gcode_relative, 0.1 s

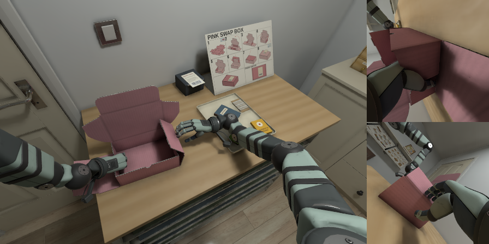R 532 -123 68, -3 83 -55, -2 55 83, 45, tips 12 10 104, 17 68 105, 3 68 105, -11 69 102. L 518 136 16, 65 13 -75, -8 99 11, 0, tips 10 -31 105, 17 -42 103, 3 -42 105, -10 -41 101. Base. Head -14 49. Camera 128 -22 636, 64 -16 -75, -25 -97 0

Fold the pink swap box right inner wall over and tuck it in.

T1 G91 G1 X-1.2 Y10.9 Z4.5 A-2.7 B-0.1 C0.1 S45.2
T1 M100 (index) -0.1 -0.7 1.0
